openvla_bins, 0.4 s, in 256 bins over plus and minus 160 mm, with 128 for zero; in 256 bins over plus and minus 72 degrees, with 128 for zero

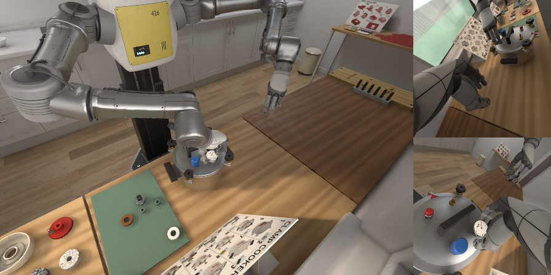R 18 65 692, -2 71 70, 70 -49 52, 50, tips 13 18 134, 25 84 135, 7 84 135, -11 43 71. L 259 -128 800, -2 71 71, 30 -67 68, 32, tips 15 -27 135, 26 -74 136, 7 -75 136, -11 -43 71. Base. Camera 703, 2 -71 -71

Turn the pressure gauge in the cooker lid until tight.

129 127 129 130 74 74 100 129 132 128 128 124 128 128 124 128 128 128 128 128 128 128 128 128 128 78 128 128 128 128 128 128 128 128 128 128 128 128 128 128 128
